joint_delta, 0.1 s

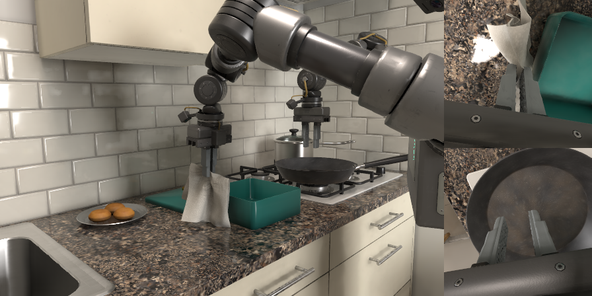R joints 141 48 -125 127 -75 29 -84, 410 -336 176, 0 0 -100, 92 -38 0, 28. L joints 118 3 -114 77 -68 28 -37, 594 45 144, 9 -7 -99, -39 -92 2, 7. Torso joints 711. Camera 181 844 324, 42 -90 -13, -91 -42 -2

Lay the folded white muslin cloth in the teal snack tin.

R500501499499500499498500 L501520561604525412596499
